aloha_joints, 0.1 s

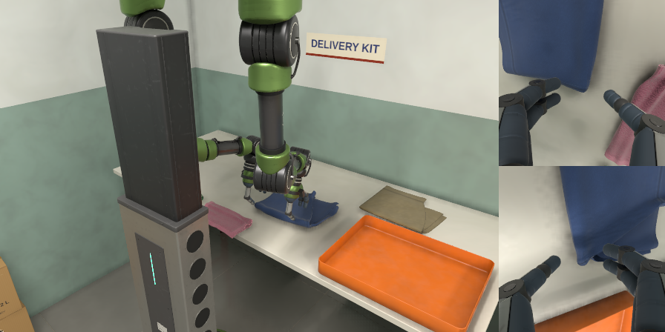R joints -19 1 80 7 -100 19, 451 -102 886, 34 0 -94, 94 -1 34, 56, tips 0 -37 146, 12 36 146, -12 36 146. L joints -18 1 80 6 -100 18, 452 99 887, 34 0 -94, -94 1 -34, 57, tips 0 38 145, 12 -36 146, -12 -36 146. Torso joints 843. Base. Camera -677 -765 1704, 70 56 -43, 62 -79 -2
[-0.322, 0.019, 1.400, 0.107, -1.747, 0.317, 0.45, 0.000, 0.038, 0.145, 0.012, -0.036, 0.146, -0.012, -0.036, 0.146, -0.325, 0.019, 1.401, 0.115, -1.748, 0.331, 0.44, 0.000, -0.037, 0.146, 0.012, 0.036, 0.146, -0.012, 0.036, 0.146, 0.843, 0.000, 0.000, 0.000]

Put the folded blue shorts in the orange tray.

[-0.314, 0.012, 1.410, 0.107, -1.747, 0.308, 0.45, 0.000, 0.038, 0.145, 0.012, -0.036, 0.146, -0.012, -0.036, 0.146, -0.336, 0.017, 1.407, 0.114, -1.750, 0.343, 0.45, 0.000, -0.037, 0.146, 0.012, 0.036, 0.146, -0.012, 0.036, 0.146, 0.843, 0.008, -0.017, 0.006]
